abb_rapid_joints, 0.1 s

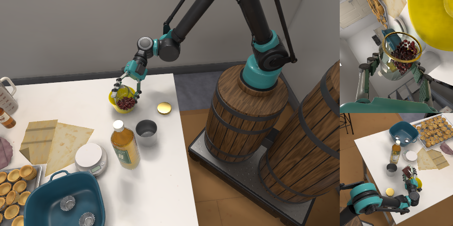R joints -40 34 147 71 69 -131, 561 553 153, -30 90 -30, -56 -43 -71, 76. Camera 47 892 864, 37 -46 -81, -78 -63 0
MoveAbsJ [-40.2,33.7,147.2,71.1,69.3,-131.2], vmax, fine, tool0;
g_MoveTo 75.6;

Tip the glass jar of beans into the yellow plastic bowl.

MoveAbsJ [-39.2,35.3,148.2,75.0,70.9,-129.5], vmax, fine, tool0;
g_MoveTo 66.3;
